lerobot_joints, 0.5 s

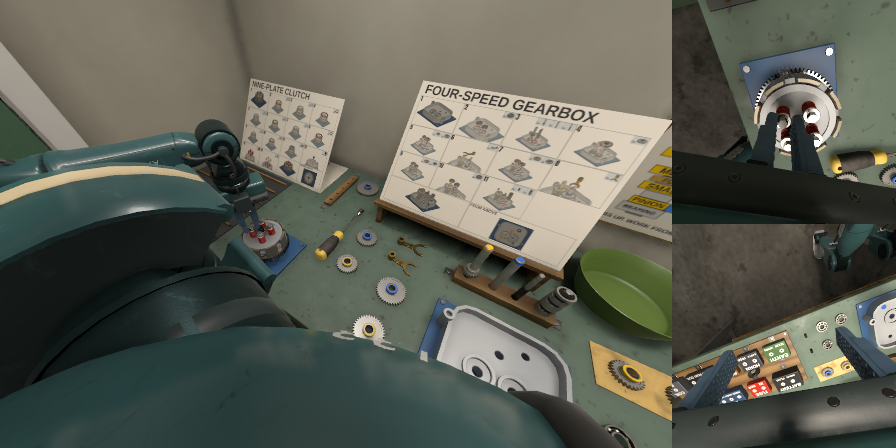R joints 119 -11 64 118 49 100 62, 190 -453 352, 0 0 -100, 0 100 0, 110. L joints 97 120 -101 132 -96 89 88, 211 462 97, 0 0 -100, 97 -25 0, 16. Torso joints 405. Base. Head 44 46. Camera 87 56 488, 50 48 -72, 69 -72 0
{"right_j1.pos": 119.2, "right_j2.pos": -11.1, "right_j3.pos": 64.2, "right_j4.pos": 118.3, "right_j5.pos": 49.3, "right_j6.pos": 100.4, "right_j7.pos": 62.1, "right_grip.pos": 100, "left_j1.pos": 96.5, "left_j2.pos": 119.6, "left_j3.pos": -100.7, "left_j4.pos": 131.9, "left_j5.pos": -95.6, "left_j6.pos": 88.7, "left_j7.pos": 87.9, "left_grip.pos": 14, "t1.pos": 404.7, "forward.pos": 0.0, "left.pos": 0.0, "turn_left.pos": 0.0, "pan.pos": 44.0, "tilt.pos": 46.2}

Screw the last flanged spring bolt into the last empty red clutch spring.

{"right_j1.pos": 119.1, "right_j2.pos": -11.1, "right_j3.pos": 64.3, "right_j4.pos": 118.4, "right_j5.pos": 49.3, "right_j6.pos": 100.3, "right_j7.pos": 62.1, "right_grip.pos": 100, "left_j1.pos": 98.2, "left_j2.pos": 119.9, "left_j3.pos": -101.8, "left_j4.pos": 131.9, "left_j5.pos": -96.2, "left_j6.pos": 89.3, "left_j7.pos": 133.1, "left_grip.pos": 14, "t1.pos": 405.2, "forward.pos": 0.0, "left.pos": -0.2, "turn_left.pos": 0.0, "pan.pos": 43.9, "tilt.pos": 46.2}
